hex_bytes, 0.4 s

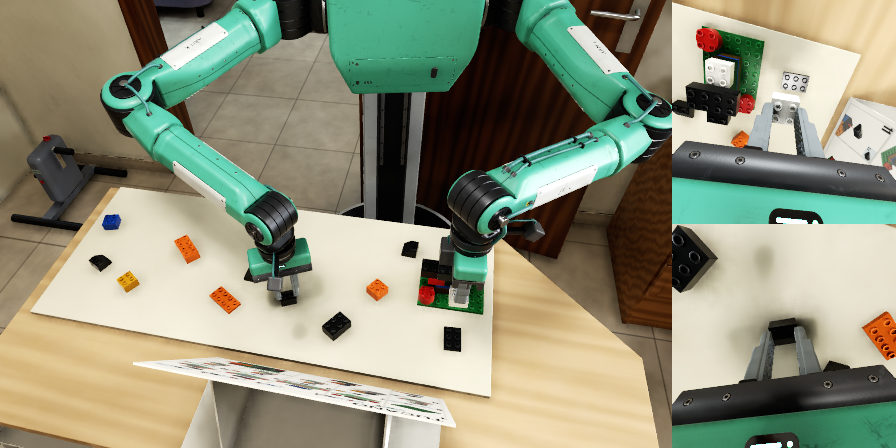R -138 834 598, 1 100 -1, -97 1 -23, 24. L 179 734 520, -1 100 -1, -16 -1 -99, 25. Base. Camera 877, -4 73 68, 100 5 0

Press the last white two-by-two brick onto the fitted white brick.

7FC7FC7FC800800800FFF8E93F683B8037FC876FFF800800800
